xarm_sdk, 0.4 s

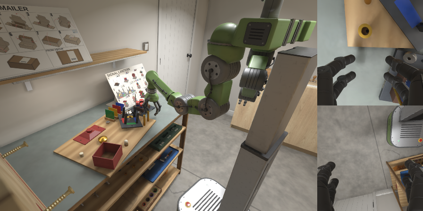R 163 -464 89, 0 0 -100, 0 100 0, 126, tips 18 -74 147, 18 74 147, -18 74 147, -18 -74 147. L 537 175 49, 1 0 -100, 90 44 0, 56, tips 18 36 147, 18 -36 147, -18 -37 147, -18 36 147. Base. Camera -237 794 635, 66 -58 -48, -65 -76 3
right.set_servo_cartesian([163.2, -463.8, 89.1, -179.9, -0.2, -179.9])
right.set_gripper_position(850)
right.move_thumb(18.4, -73.8, 146.7)
right.move_index(18.4, 73.7, 146.7)
right.move_middle(-18.4, 73.7, 146.7)
right.move_ring(-18.4, -73.7, 146.7)
left.set_servo_cartesian([537.1, 174.8, 48.6, 179.8, 0.3, 116.0])
left.set_gripper_position(381)
left.move_thumb(18.3, 36.1, 146.6)
left.move_index(18.4, -36.4, 147.1)
left.move_middle(-18.4, -36.5, 146.8)
left.move_ring(-18.4, 36.1, 146.6)
base.move(0.0, 0.0, 0.0)

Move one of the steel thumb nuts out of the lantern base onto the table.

right.set_servo_cartesian([164.0, -463.6, 89.2, -179.9, -0.1, -179.9])
left.set_servo_cartesian([536.7, 175.0, 45.0, 179.9, 0.3, 116.0])
left.set_gripper_position(380)
left.move_thumb(18.2, 36.0, 146.6)
left.move_index(18.4, -36.0, 147.1)
left.move_middle(-18.4, -36.2, 146.8)
left.move_ring(-18.4, 36.0, 146.7)
base.move(0.0, 0.1, 0.0)
